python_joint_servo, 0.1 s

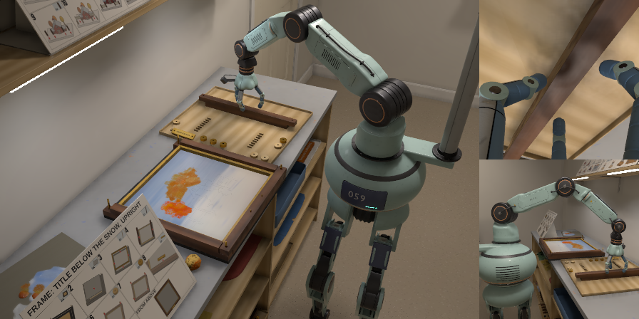R joints 114 63 69 7 51 65, -283 -578 57, 0 0 -100, -100 6 0, 78, tips 0 -25 147, 50 29 146, -50 29 147. Torso joints 299. Base. Camera 1407 156 1110, -74 -33 -59, -42 91 1
arm.servo_j([1.994, 1.103, 1.196, 0.127, 0.895, 1.127])
arm.gripper.move(0.078)
arm.move_thumb(0.000, -0.025, 0.147)
arm.move_index(0.050, 0.029, 0.146)
arm.move_middle(-0.050, 0.029, 0.147)
torso.move(0.299)
base.move(0.000, 0.000, 0.000)

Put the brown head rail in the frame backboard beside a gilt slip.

arm.servo_j([1.992, 1.120, 1.196, 0.129, 0.875, 1.125])
arm.gripper.move(0.077)
arm.move_index(0.050, 0.030, 0.147)
arm.move_middle(-0.050, 0.028, 0.147)
